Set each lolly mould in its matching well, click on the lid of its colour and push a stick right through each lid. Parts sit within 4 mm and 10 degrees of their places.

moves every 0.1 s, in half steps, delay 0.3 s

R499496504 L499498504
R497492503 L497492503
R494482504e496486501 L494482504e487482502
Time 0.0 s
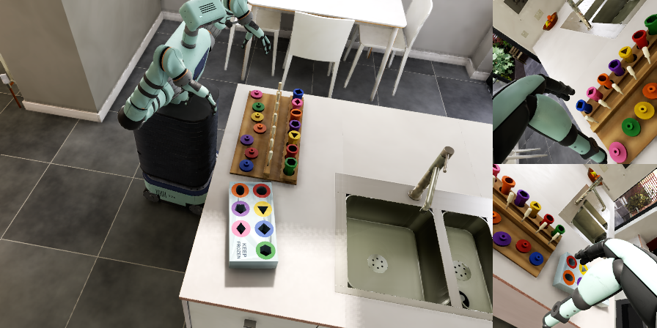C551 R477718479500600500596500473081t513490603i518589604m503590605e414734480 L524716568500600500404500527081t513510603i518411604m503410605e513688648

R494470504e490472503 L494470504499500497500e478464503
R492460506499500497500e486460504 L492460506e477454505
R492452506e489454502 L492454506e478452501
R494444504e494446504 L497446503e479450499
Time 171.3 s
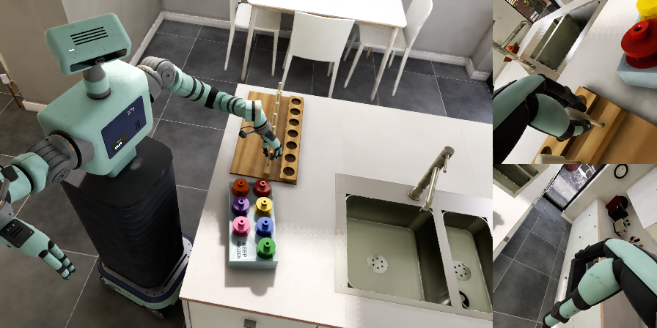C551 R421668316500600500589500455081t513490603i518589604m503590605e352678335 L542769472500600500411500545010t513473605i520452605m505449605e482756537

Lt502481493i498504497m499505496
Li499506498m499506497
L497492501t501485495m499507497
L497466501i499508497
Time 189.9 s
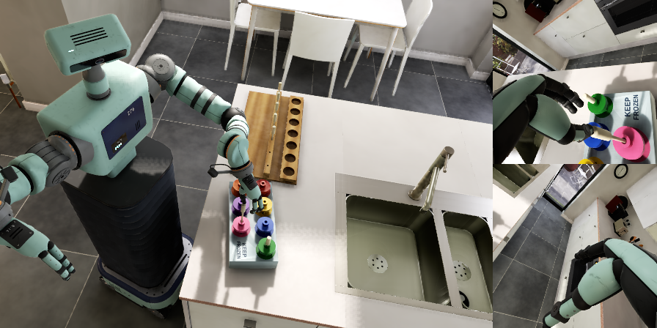C551 R421668316500600500589500455081t513490603i518589604m503590605e352678335 L520739395500600500429500571027t513480604i520441605m506441605e505729478

L501556503
L501562503t499503501
L501558503
L499548504
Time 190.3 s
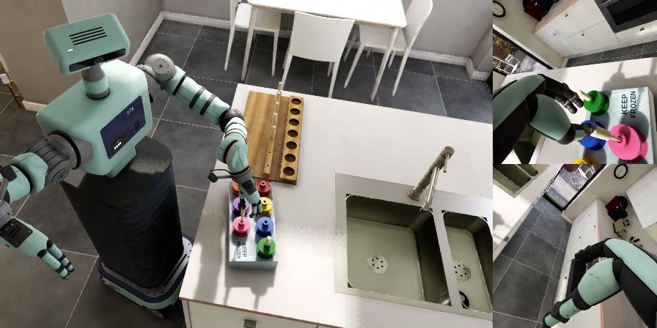C551 R420668316500600500589500455081t513490603i518589604m503590605e352678335 L519745395500600500429500571025t513479604i520441605m506441605e504733479

L498530506t499503501
hold
Lt499503501
Lt499504501
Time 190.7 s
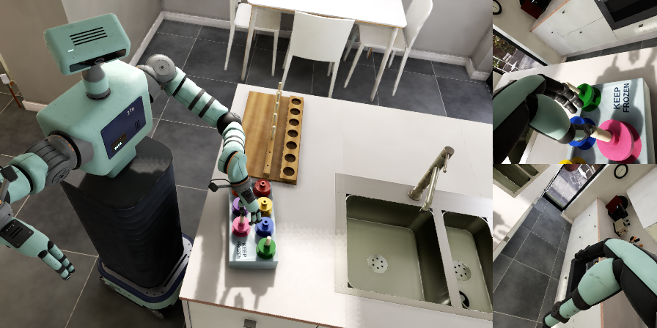C551 R421668316500600500589500455081t513490603i518589604m503590605e352678335 L520756394500600500429500571026t513479604i520441605m506441605e502738481

L503510503t499505501
L504478512501498498500
L508442526
L513434555498494499500t500501500
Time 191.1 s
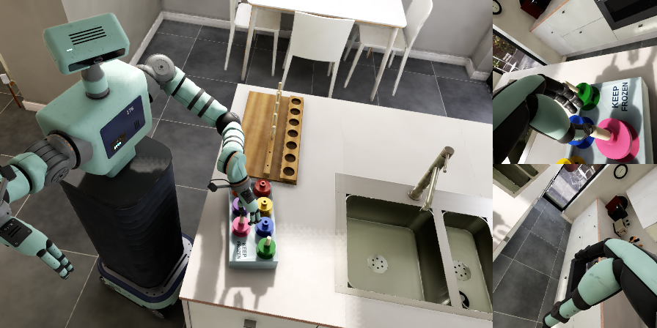C551 R420668316500600500589500455081t513490603i518589604m503590605e352678335 L519756395499600500429500571025t513479604i520441605m506441605e501738481

L517452586498490499500t501498499e517498556
L520472604500488500500e512506572
L522486609500488500500e508506581
L525494608500486500500e505506586
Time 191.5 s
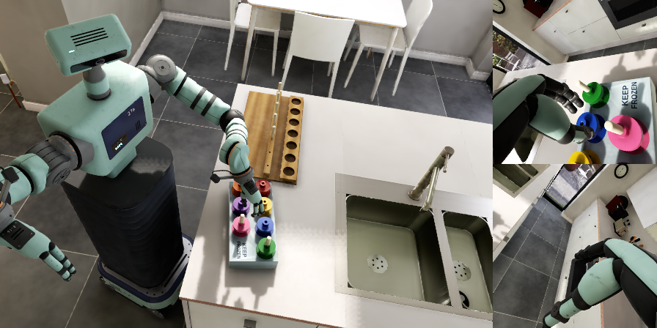C551 R421669315500600500589500455081t513490603i518589604m503590605e352678335 L522747400500600500427500569030t512483605i520441605m506441605e504735484

L527500606502486501500e500506589
L525502606502488501500e493504589
L525502608502488501500e486504590
L525502608502488501500
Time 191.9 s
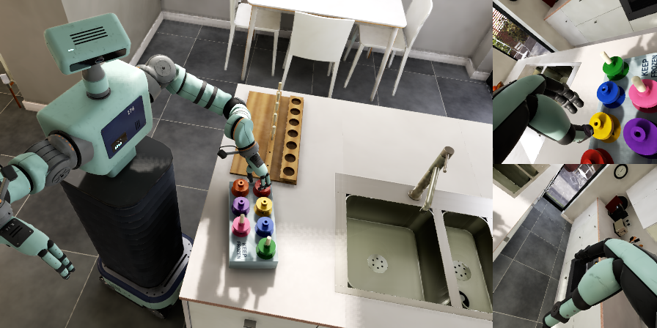C551 R421668316500600500589500455081t513490603i518589604m503590605e351678335 L527743423500600499421501562027t513481604i520441605m506441605e506737502

L525502608500486500500
L525502608500486500500e469500585
L525502608502488501500e465500579
L525502608502488501500e462498576
